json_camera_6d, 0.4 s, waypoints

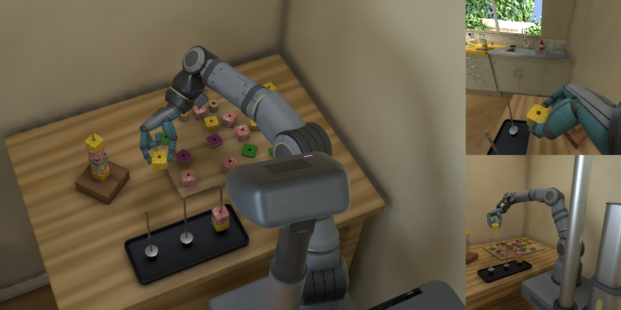R -156 6 1438, 7 97 22, -99 9 -9, 17, tips 13 18 104, 12 58 105, 6 37 54. Base. Camera 1368, 2 -62 -79
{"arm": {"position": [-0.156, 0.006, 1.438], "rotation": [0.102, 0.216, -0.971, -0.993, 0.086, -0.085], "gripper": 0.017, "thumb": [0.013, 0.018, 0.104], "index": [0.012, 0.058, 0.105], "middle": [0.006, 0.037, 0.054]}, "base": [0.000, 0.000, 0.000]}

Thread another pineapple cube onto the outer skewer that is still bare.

{"arm": {"position": [-0.181, 0.090, 1.373], "rotation": [0.362, 0.146, -0.920, -0.887, 0.357, -0.292], "gripper": 0.002, "thumb": [0.013, 0.026, 0.103], "index": [0.014, 0.051, 0.104], "middle": [0.006, 0.037, 0.054]}, "base": [0.000, 0.000, 0.000]}
